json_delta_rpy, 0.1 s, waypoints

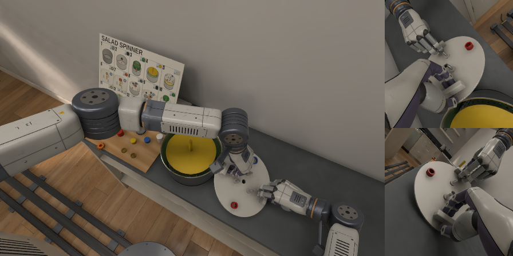R 526 -302 34, 13 49 -86, -2 87 49, 22, tips 15 28 124, 24 65 125, 6 65 125, -10 40 66, -22 39 59. L 525 -148 120, 7 43 -90, -1 90 43, 23, tips 15 -27 124, 24 -65 125, 6 -65 125, -10 -40 66, -21 -39 60. Base. Camera 241 -194 753, 47 29 -83, 49 -87 -2

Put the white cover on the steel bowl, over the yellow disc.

{"right": {"position": {"x": 0.1, "y": -0.1, "z": 0.0}, "rotation": {"roll": 0.4, "pitch": 0.0, "yaw": 0.0}, "grip": 0.08, "thumb": {"thumb_x": -0.9, "thumb_y": 7.5, "thumb_z": 0.0}, "index": {"index_x": 0.0, "index_y": -8.4, "index_z": 0.0}, "middle": {"middle_x": 0.0, "middle_y": -8.4, "middle_z": 0.0}, "ring": {"ring_x": 0.0, "ring_y": 0.0, "ring_z": -0.3}, "little": {"little_x": 0.4, "little_y": 0.2, "little_z": 0.0}}, "left": {"position": {"x": 0.1, "y": -0.1, "z": -0.2}, "rotation": {"roll": 0.4, "pitch": 0.6, "yaw": 0.5}, "grip": 0.19, "thumb": {"thumb_x": -0.1, "thumb_y": 2.5, "thumb_z": 0.0}, "index": {"index_x": 0.0, "index_y": 8.4, "index_z": 0.0}, "middle": {"middle_x": 0.0, "middle_y": 8.4, "middle_z": 0.0}, "ring": {"ring_x": 0.0, "ring_y": 0.1, "ring_z": -0.1}, "little": {"little_x": -0.7, "little_y": 0.2, "little_z": -0.8}}, "base": {"forward": 0.0, "left": -0.8, "turn_left": 0.0}}
